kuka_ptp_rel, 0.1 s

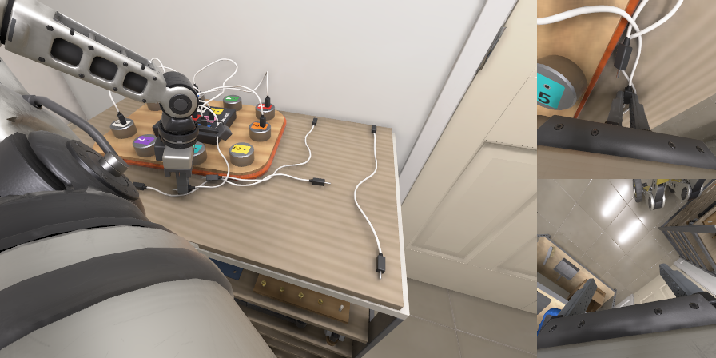R joints -6 116 28 105 -60 102 -154, 343 -381 292, 0 0 -100, 0 100 0, 110. L joints 22 118 -55 124 94 -61 163, 208 479 36, -15 9 -98, -54 -84 0, 12. Torso joints 345. Base. Head 49 44. Camera 94 62 423, 48 55 -69, 75 -66 0

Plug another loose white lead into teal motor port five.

R: PTP_REL {A1 0.03, A2 -0.05, A3 -0.02, A4 0.01, A5 -0.03, A6 0.02, A7 -0.01}
L: PTP_REL {A1 0.32, A2 0.65, A3 0.30, A4 0.77, A5 0.29, A6 -0.27, A7 -0.46}
L: GRIP(0.0)
